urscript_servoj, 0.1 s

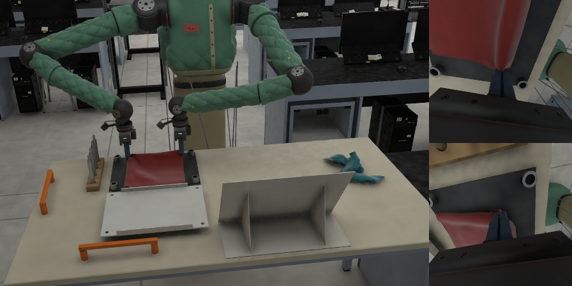R joints 51 72 -84 126 60 -72 146, 508 -369 69, 0 0 -100, -100 -4 0, 2. L joints 70 15 -105 113 63 -80 9, 505 -137 70, 1 0 -100, -100 5 -1, 3. Torso joints 829. Base. Camera 2310 -170 1029, -88 9 -46, 11 99 -2
servoj([0.8830, 1.2638, -1.4744, 2.2076, 1.0476, -1.2575, 2.5476]) # right
rq_move(250) # right
servoj([1.2195, 0.2701, -1.8294, 1.9667, 1.1000, -1.3934, 0.1654]) # left
rq_move(249) # left
set_torso([0.829])
set_base([0.000, 0.000, 0.0000])

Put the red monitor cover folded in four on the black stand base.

servoj([0.8362, 1.2733, -1.4976, 2.2218, 0.9879, -1.2191, 2.5760]) # right
rq_move(246) # right
servoj([1.1903, 0.2592, -1.8686, 1.9766, 1.0540, -1.3768, 0.2060]) # left
rq_move(245) # left
set_base([0.000, 0.000, -0.0006])
